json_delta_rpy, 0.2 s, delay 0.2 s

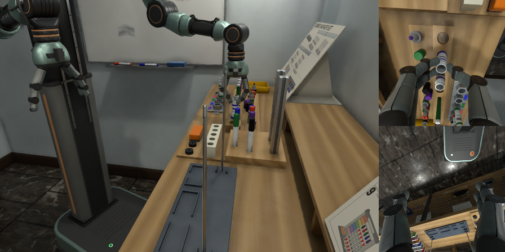R 243 -241 997, 0 0 -100, 0 100 0, 126, tips 0 -75 146, 12 74 147, -12 74 147. L 554 249 901, 3 1 -100, -95 -32 -3, 12, tips 0 17 145, 12 -12 147, -12 -13 147. Base. Camera 895 -613 1201, -49 77 -41, 85 53 -2

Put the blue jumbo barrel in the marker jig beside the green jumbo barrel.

{"left": {"position": {"x": -3.5, "y": -1.4, "z": 29.2}, "grip": 0.00}}
